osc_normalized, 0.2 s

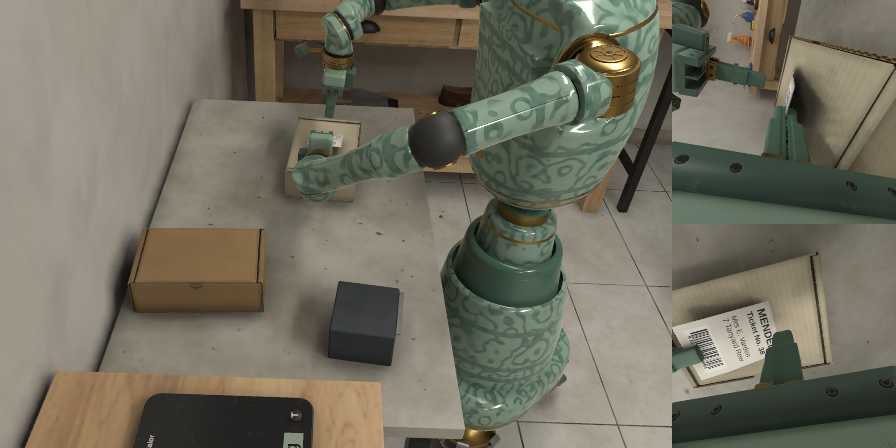R 451 -180 127, 8 -3 -100, -28 -96 0, 0. L 486 -70 108, -26 -93 -24, 7 23 -97, 0. Base. Camera 751 1170 911, -19 -76 -63, -98 20 5

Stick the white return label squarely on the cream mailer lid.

[0.019, 0.079, -0.071, 0.000, 0.000, 0.000, 1.00, -0.008, -0.017, -0.058, 0.007, -0.010, -0.004, 1.00, 0.000, 0.000, 0.000]
